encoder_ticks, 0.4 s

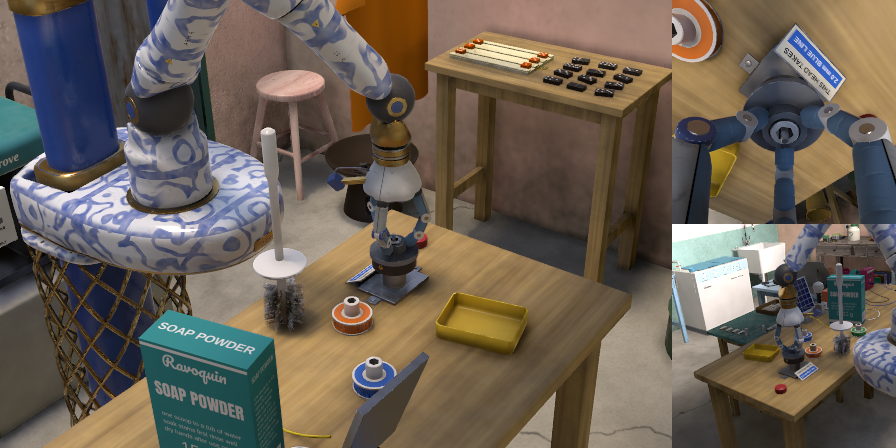R joints 17 33 41 120 -34 39 -49, 432 122 918, 0 1 -100, -12 99 1, 32, tips 0 -23 146, 21 12 146, -21 13 146. Torso joints 574. Base. Camera 1116 -973 1715, -51 70 -51, 82 57 -5
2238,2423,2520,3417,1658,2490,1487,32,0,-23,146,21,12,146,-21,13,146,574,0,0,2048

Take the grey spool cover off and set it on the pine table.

2275,2378,2566,3404,1710,2541,1446,17,0,5,131,-12,-7,123,12,-6,123,574,0,0,2048
